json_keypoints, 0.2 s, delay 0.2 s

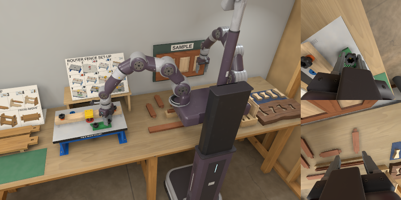R 511 -197 258, 1 0 -100, -2 -100 0, 68. L 133 633 219, 0 1 -100, -77 64 1, 35. Base. Camera -942 669 1173, 77 -22 -60, -27 -96 1
{"right": {"points": [509.8, -197.1, 377.8, 511.3, -152.6, 258.0, 509.9, -240.5, 257.6]}, "left": {"points": [133.1, 632.4, 339.3, 111.6, 651.0, 219.5, 154.3, 615.6, 219.1]}, "base": [0.0, 0.0, 0.000]}

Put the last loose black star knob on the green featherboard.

{"right": {"points": [509.9, -197.2, 377.8, 511.3, -152.5, 258.0, 509.9, -240.4, 257.5]}, "left": {"points": [135.7, 632.3, 338.4, 117.9, 647.7, 218.5, 153.1, 618.5, 218.3]}}
